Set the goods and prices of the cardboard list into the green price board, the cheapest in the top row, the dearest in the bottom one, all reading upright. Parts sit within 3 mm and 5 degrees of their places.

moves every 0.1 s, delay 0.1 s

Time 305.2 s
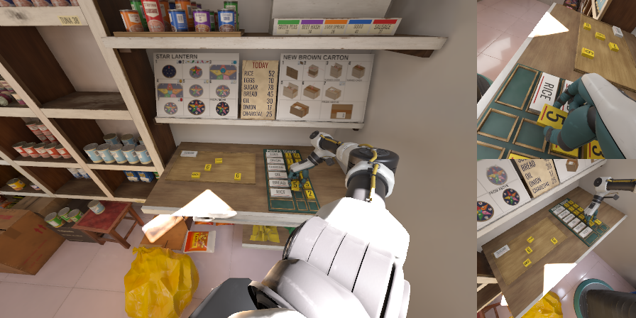C540 R570649377493594468401497515017t514524624i515568625m506545563r490543556l478542551e582570323 E455540

R508497487
hold
hold
hold
hold
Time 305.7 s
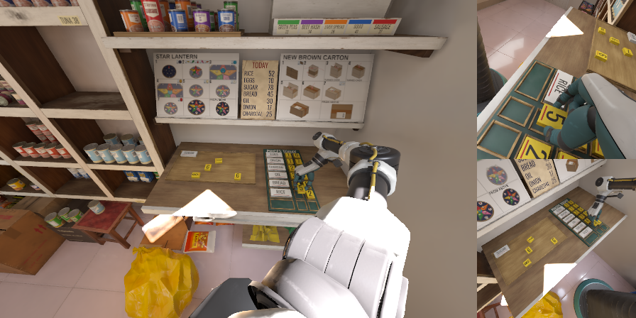C540 R574649373496595468400498506017t514524624i515568625m506545563r490543556l478542551e582568323 E455540

R498502494500501500500
R497507492
R497510493500501500500
R498510496
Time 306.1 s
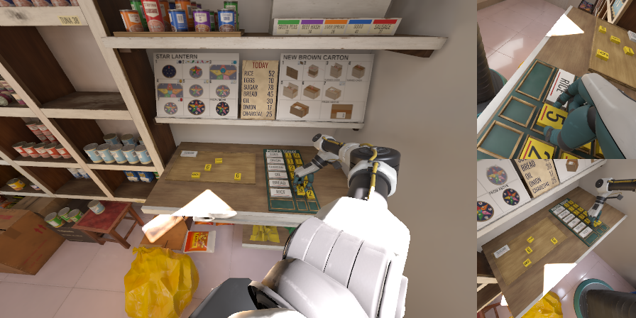C540 R573652372496594468400498507017t514524624i515568625m506545563r490543556l478542551e583568322 E455540

R498509497
R498508498
R498506497
R497504497
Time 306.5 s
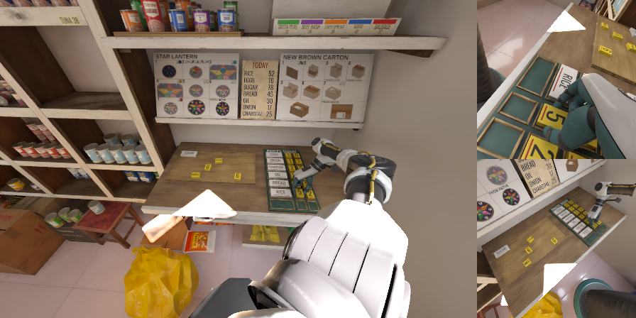C540 R573656372495594467400498508017t514524624i515568625m506545563r490543556l478542551e582574321 E455540

R498501497
hold
hold
R498498497
hold
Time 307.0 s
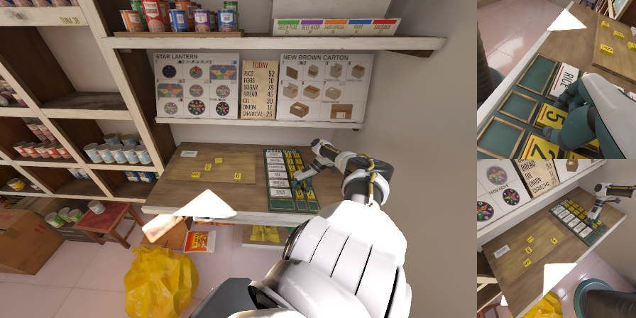C540 R573657372496594468400498507018t515524624i515568625m506545563r490543556l478542551e581576321 E455540

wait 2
Rt500509498i501491498
Rt500504499i501496499
Rt500499500i500501500
Rt500497500i500503500
